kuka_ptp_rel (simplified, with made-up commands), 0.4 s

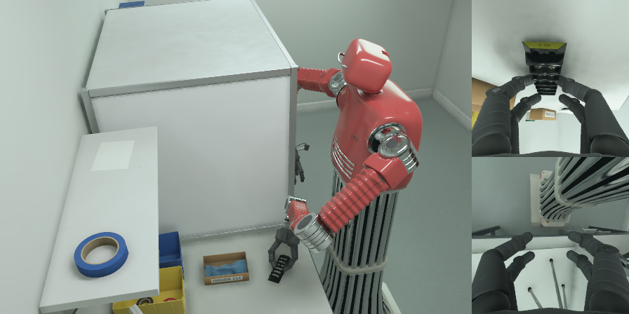R joints 53 69 -89 138 70 -69 -26, 222 -215 136, -18 23 -96, -5 97 24, 55, tips 19 -35 147, 18 36 147, -18 36 147, -18 -36 147. L joints 59 19 -114 102 34 -101 65, 373 159 16, 35 51 -79, -82 57 0, 27, tips 18 13 147, 18 -30 146, -18 -23 147, -18 23 147. Torso joints 584. Camera 648 1299 1365, -9 -81 -58, -99 15 -5

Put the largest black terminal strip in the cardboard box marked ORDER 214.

R: PTP_REL {A1 -0.08, A2 -0.07, A3 -0.06, A4 -0.11, A5 -0.10, A6 0.07, A7 -0.02}
R: GRIP(55.2)
L: PTP_REL {A1 1.85, A2 0.45, A3 0.22, A4 2.65, A5 1.68, A6 -1.52, A7 0.49}
L: GRIP(12.2)
SET_torso({t1 0.9})
